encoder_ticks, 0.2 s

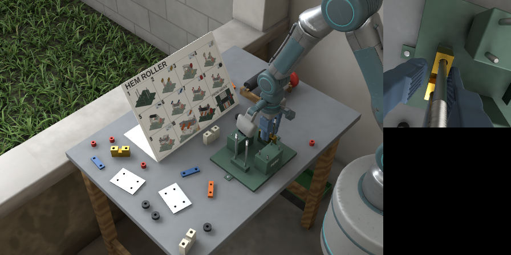R joints -7 31 125 2 23 -1, 459 54 65, 0 1 -100, -10 99 1, 27. Torso joints 191. Base. Camera -232 875 1189, 56 -41 -72, -62 -79 -3
1971,2405,3475,2067,2308,2039,27,191,0,0,2048

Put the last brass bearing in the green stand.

1970,2367,3476,2065,2345,2042,27,191,0,0,2048
